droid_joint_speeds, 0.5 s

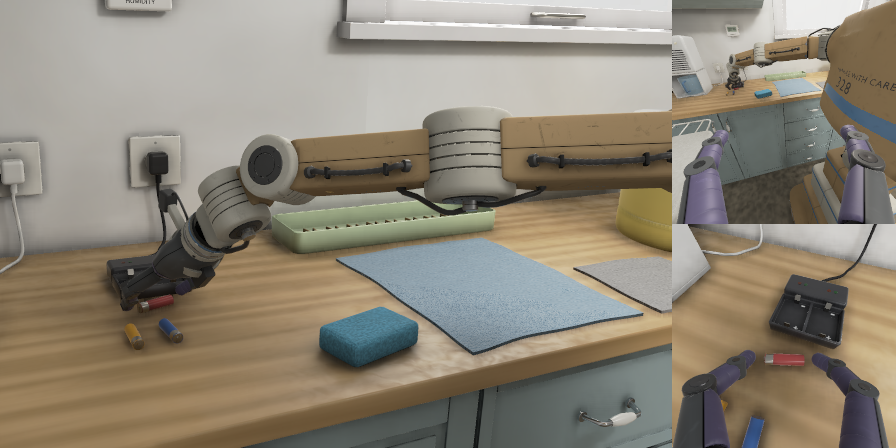R joints 90 25 114 28 27 25 -3, 521 -760 22, 22 -68 -70, -95 -30 0, 65, tips 0 -41 146, 0 40 146. L joints 57 49 -31 116 -62 41 156, 313 101 218, -22 -95 -23, -97 23 -1, 126, tips 0 75 146, 0 -74 147. Torso joints 455. Camera 739 160 411, -44 -85 -29, -89 45 4

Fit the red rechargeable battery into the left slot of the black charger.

[-0.03, 0.02, 0.02, -0.04, -0.02, 0.01, 0.01, 0.48, 0.000, 0.000, 0.000, 0.000, 0.000, 0.000, 0.00, 0.00, 0.00, 0.00, 0.00, 0.00, 0.00, 0.00, 0.000, 0.000, 0.000, 0.000, 0.000, 0.000, 0.000]
